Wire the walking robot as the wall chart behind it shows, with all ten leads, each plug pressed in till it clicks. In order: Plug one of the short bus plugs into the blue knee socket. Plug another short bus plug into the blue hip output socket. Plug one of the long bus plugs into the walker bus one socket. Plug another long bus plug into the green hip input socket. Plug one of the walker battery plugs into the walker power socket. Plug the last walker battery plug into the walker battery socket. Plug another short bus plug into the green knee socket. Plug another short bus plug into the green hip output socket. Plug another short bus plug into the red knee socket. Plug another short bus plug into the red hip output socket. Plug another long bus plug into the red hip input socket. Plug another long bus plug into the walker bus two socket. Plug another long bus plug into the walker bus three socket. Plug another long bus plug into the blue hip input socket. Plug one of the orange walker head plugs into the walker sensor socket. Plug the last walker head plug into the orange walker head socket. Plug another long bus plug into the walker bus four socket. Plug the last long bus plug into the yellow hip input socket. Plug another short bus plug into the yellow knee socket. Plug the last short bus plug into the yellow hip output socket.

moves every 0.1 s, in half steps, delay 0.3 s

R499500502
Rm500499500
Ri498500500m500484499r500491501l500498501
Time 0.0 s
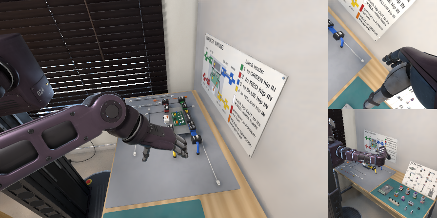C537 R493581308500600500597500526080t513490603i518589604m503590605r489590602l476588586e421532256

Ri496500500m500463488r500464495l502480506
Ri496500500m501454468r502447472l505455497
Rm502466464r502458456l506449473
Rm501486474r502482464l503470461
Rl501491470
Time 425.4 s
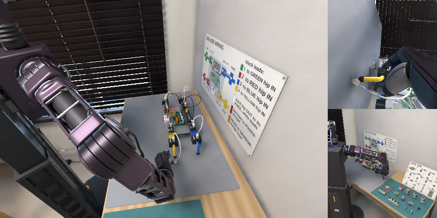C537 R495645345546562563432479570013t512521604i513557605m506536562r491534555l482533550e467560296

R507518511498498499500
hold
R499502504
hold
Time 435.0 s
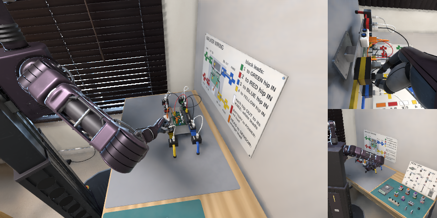C537 R498633385581554523502459591001t511529603i517548606m506538552r491536547l481535543e469572305

hold
Rt500499500i498502500
Rt502499500i499502499m500499504r500499504l500499503
Rt503499501r500499503
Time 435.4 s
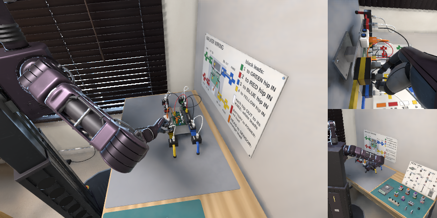C537 R497633385581554523502459591007t508525604i514553606m506538552r491536547l481535543e469572305

R499498502495498503500t503499501i500501500m499499506r501498505l500499503
R501496502486494508500r500500503
R501496502478492512500m500500502r500501503l501498503
R502496501475490515500t501500500m500500502r500500502
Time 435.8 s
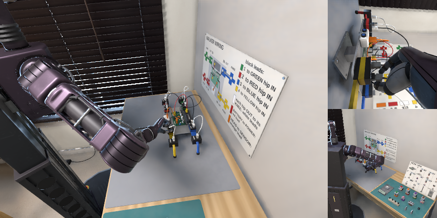C537 R497633385581554522502459591008t511524604i513555605m506537556r491535550l481534546e469572305

R501494504473488515500r500500502l501499502
R502494501473488515500m500500502l500500501
R501494502474488517500m500500502r500500501l500500501
R501494502472488518500r500499501
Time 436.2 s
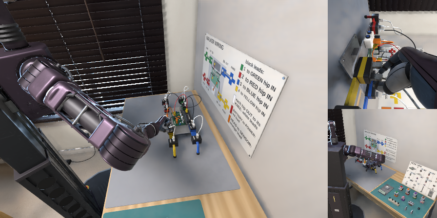C537 R498633385575564518499474596009t512524605i513555606m505536560r492535554l482532549e471567304

R499494504475490515500
R501494504479492514500
R501496502484494510500
hold
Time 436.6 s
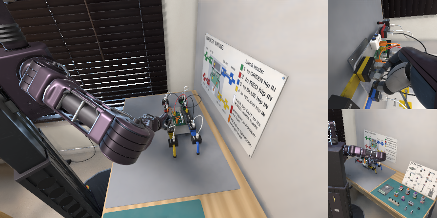C537 R498632385566575511493492599008t512524604i513555606m505536562r492534555l482532550e473561304

R498500501
Rt500502500i500497500
Rt500505500i500494500
hold
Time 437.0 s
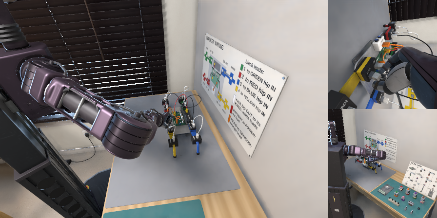C537 R498632386561579506489500599008t512524604i513555606m505536562r492534556l482532550e474558305

Rt500505500i501494500
Rt501506498i501493498
Rt502515495i503484494m500501498r500500498l500501498
Rt502523491i504477490m500500497l501500498
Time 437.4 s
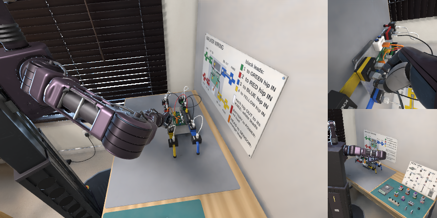C537 R498632385561579506490500599003t512527605i513551606m505536562r492534556l482532550e474558305

Rt502523491i504477489r500500497l501501498
Rm500500497l501501498
Rr500500498
Rm500500497r500500498l500500498
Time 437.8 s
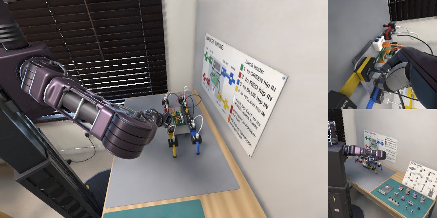C537 R498632386561579506490500599001t512529604i514549606m505536559r492534553l482533548e474558305

hold
R498502501502500499500m500500497r500500498l500500498
R498504501508506500500
R498508501515512502500r500501498l500501498
R500510500523518502500m500501498r500501498
R499512498528520503500
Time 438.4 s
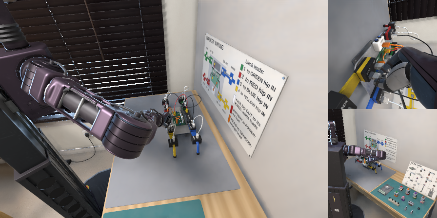C537 R498632386561579507490499599001t512529604i514549606m505537555r492534550l482534545e474559305

R498514499528520503500t507521492i503477490r500501499l500501499
R498512499521516503500
R500512500513508503500t507520492r500501499
R501510502
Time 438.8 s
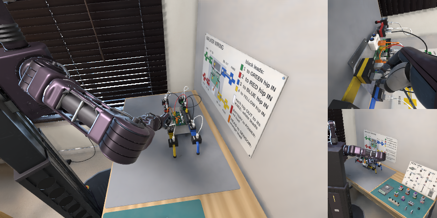C537 R498633386561578512500485599001t508530604i514549606m505538553r492535548l482535543e472562303

hold
R501508502498500501500
hold
hold
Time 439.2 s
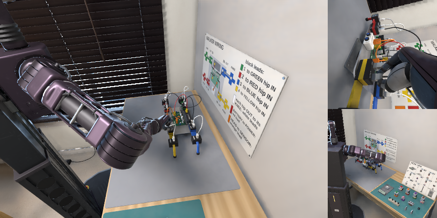C537 R497633386561577516507474596000t506532603i514550606m505538552r492536547l482535542e471564303

R500504500
R500498500t509518493
R502498499t508512496i502482493m500500502r500500501l500500501
Rt507501500i500495497m500500505r500499503l501498505
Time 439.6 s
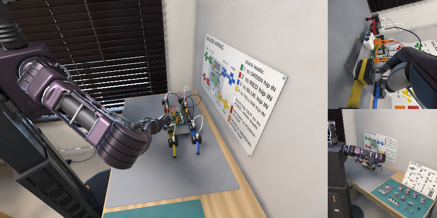C537 R497633386561577516507475596000t506532603i514550606m505538552r492536547l482535542e471564303

Rt506493501i499504499m500499509r500498507
Rt505492501i498505499m500499507r500499504l501498505
Rt504493501i498504499l500499503
Rt501497500m500500502r500500502
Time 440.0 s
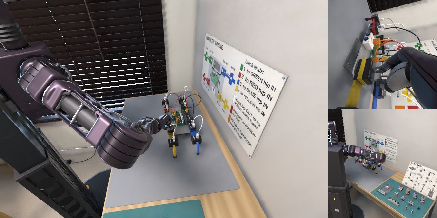C537 R498633385561578516507475597001t508530603i515551606m505537556r492535549l482534545e471563302

Ri499500500l500500501
Rl500500501
Rr500500502
Rr500500501
hold
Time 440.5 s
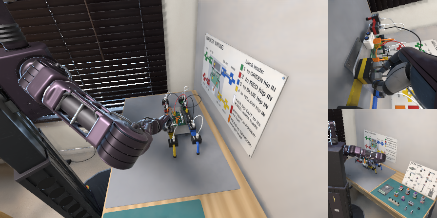C537 R498633385561578515507475597009t513523604i513555605m505536562r492534554l482533550e471563302

hold
R494494502
R490490501
R481480499
R470472498t499493500i500507500
R453464496t499487500i500512500
R438458494i500511500
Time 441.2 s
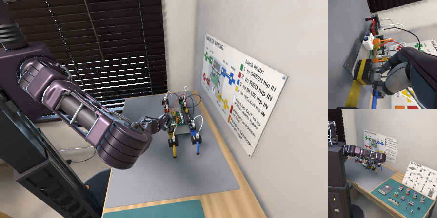C537 R497632385561578515507475597009t513524604i513555605m505536562r492534555l482533550e471563302

R430454492
R430454494
R445466496
R464478497
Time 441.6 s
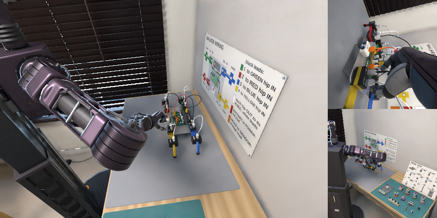C537 R487624384561578515507475597026t512512604i513566605m505537563r492534555l482533550e470558298

R483490498
hold
hold
R499500502
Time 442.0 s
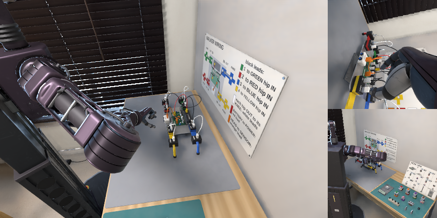C537 R477618383561578515507475597028t512511604i513567605m505537563r492534555l482533550e469557297

hold
hold
hold
hold
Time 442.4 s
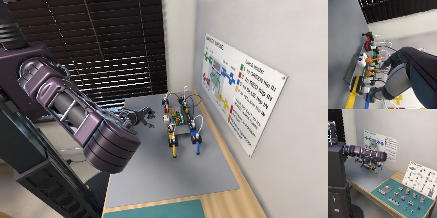C537 R477618382561578515507475597028t512511604i513567605m505537563r492534555l482533550e469557297

hold
hold
hold
hold
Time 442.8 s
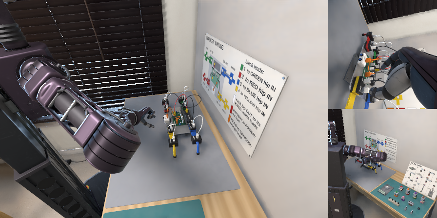C537 R477618382561578515507475597028t512511604i513567605m505537563r492534555l482533550e469557297

done
